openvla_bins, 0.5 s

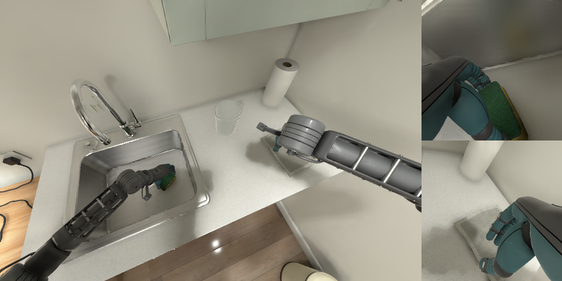R 247 14 529, 0 53 85, 61 -67 42, 30, tips 15 24 124, 21 69 125, 4 69 125, -12 70 122. L -228 201 751, 0 54 84, -64 65 -42, 84, tips 16 8 124, 21 -91 125, 4 -92 125, -13 -87 121. Base. Head 8 58. Camera 1525, 0 -53 -85

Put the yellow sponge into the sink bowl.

128 128 128 128 128 128 79 128 128 128 128 128 128 128 128 128 128 128 128 128 135 138 128 128 128 184 128 128 128 128 128 128 128 128 128 128 128 128 128 128 128 128 128
